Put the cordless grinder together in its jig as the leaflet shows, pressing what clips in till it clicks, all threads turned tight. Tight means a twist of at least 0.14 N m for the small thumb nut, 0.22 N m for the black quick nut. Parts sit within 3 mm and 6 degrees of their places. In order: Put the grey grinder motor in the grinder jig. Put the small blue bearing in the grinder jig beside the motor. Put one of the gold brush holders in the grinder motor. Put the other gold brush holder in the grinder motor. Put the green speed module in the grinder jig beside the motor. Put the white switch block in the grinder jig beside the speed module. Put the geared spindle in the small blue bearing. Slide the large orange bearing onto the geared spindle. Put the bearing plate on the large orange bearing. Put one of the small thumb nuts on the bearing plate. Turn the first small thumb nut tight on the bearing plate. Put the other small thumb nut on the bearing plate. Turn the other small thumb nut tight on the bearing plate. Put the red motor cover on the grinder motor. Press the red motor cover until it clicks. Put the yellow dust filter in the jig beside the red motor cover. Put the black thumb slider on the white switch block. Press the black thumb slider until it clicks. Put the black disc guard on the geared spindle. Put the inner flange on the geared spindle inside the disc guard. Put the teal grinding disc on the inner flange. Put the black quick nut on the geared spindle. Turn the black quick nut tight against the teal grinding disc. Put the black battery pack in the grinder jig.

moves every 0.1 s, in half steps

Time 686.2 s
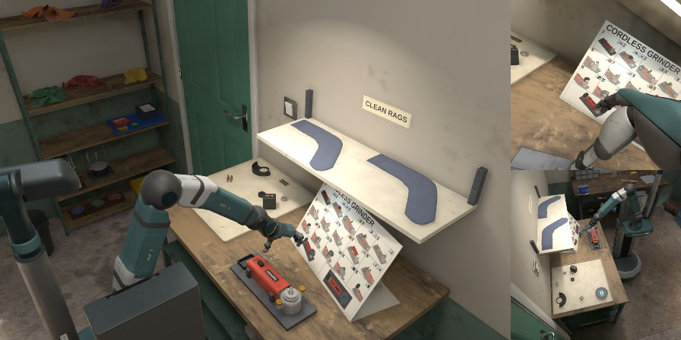C532 R513759531493598520594500534096t515488623i521606624m504606625e435653466

B538500500
B544500500
B550500500
B556500500
B561500500
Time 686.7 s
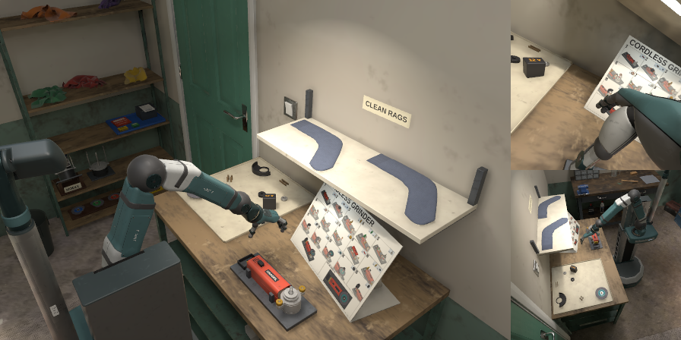C532 R499759551493598520594500534096t515488623i521606624m504606625e422653484

B566500500
B570500500
B573500500
B574500500
B576500499
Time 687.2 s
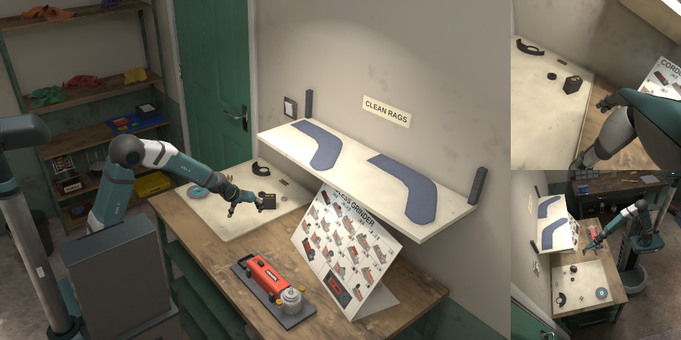C532 R478759581493598520594500534096t515488623i521606624m504606625e402653514

B577500499
B577500500
B576500500
R501500498 B574500500
B571500500
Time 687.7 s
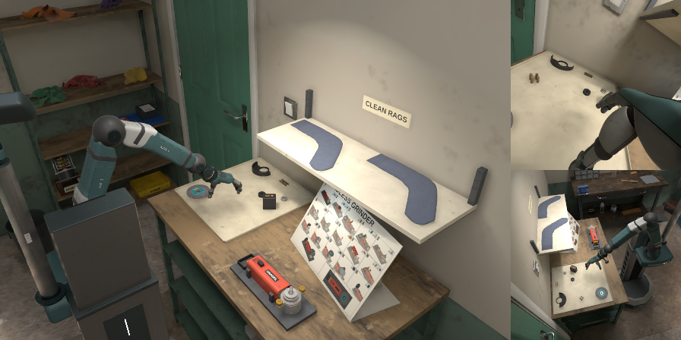C532 R456759613493598520594500534096t515488623i521606624m504606625e380653546

B568500500
B564500500
B560500500
B554500500
B548500500
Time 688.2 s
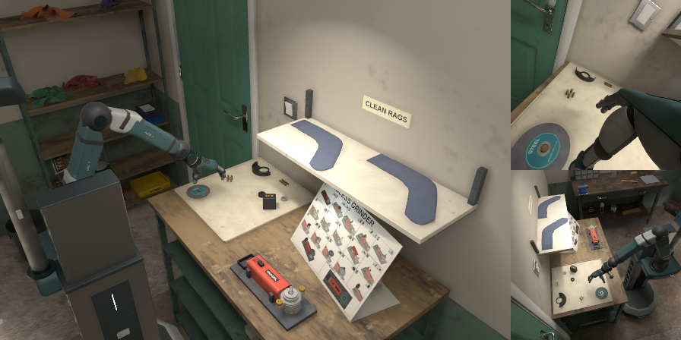C532 R439759638493598520594500534096t515488623i521606624m504606625e362653572

B542500500
B535500500
B527500499
R501500498 B520500499
B513500500
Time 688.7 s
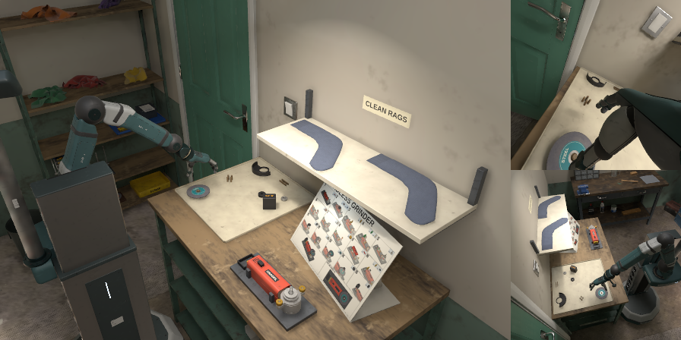C532 R430759650493598520594500534096t515488623i521606624m504606625e352653586

hold
hold
hold
hold
hold
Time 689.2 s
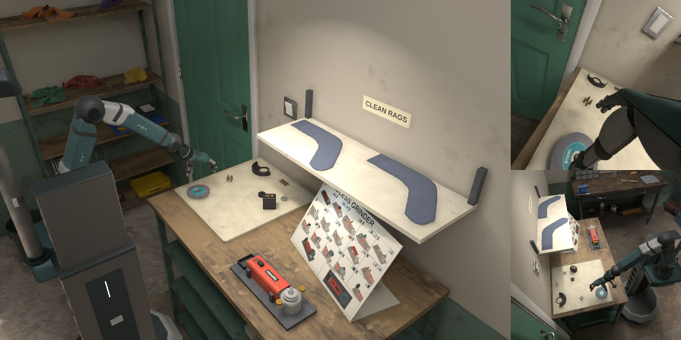C532 R430759651493598520594500534096t515488623i521606624m504606625e351653587

hold
hold
hold
hold
R507502504t500504501i500497501m500497500
R517504510t500517501i500483501m500487500
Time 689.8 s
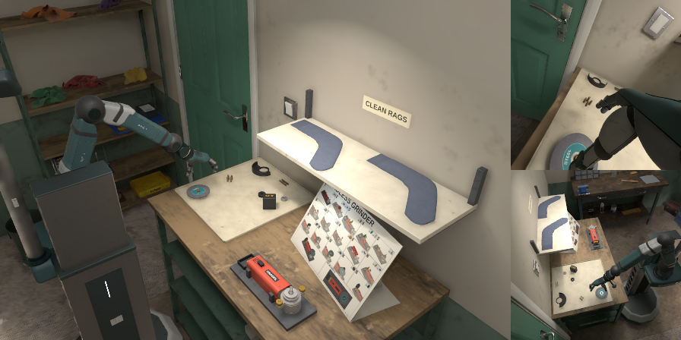C532 R431759651493598520594500534096t515490623i521604624m504604625e352654587

R538508526t500517501m500487500
R560512539t500514500i500487500m500487500
R581516552500502500500t500513500i500488500m500487500
R591518558t500514500i500487500m500488500
R595518560t500514500i500488500m500488500
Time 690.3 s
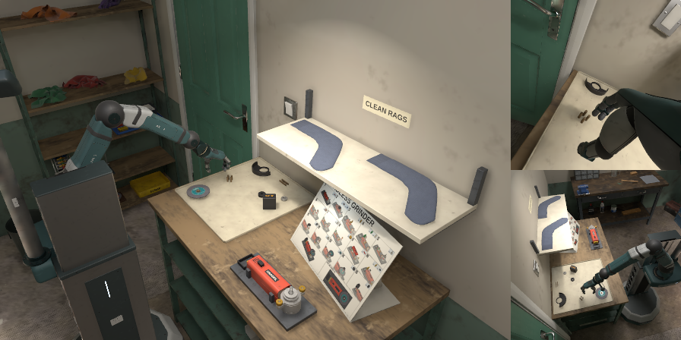C532 R449762663492598519594501533051t515515624i521579625m504583625e364662596

R593518559t500511500i500488500m500488500
R593518559501502498500t500509500i500488500m500488500
R595518560t500508500i500490500m500488500
R595520560t500504500i500495500m500495500
R592520561t500503500i500497500m500495500
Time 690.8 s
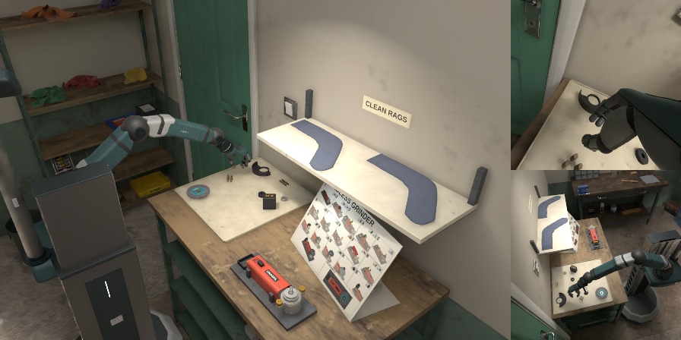C532 R472767678492598519594501533025t515526624i521565625m504568625e381682607

R587518557t500501500i500500501m500499500
R576514548t501503499i500497499
R553510532t500502500i500499500m500498500
R529504518503502499500t500503500i500497499m500499500
R511500509t500506499i500496499m500498499
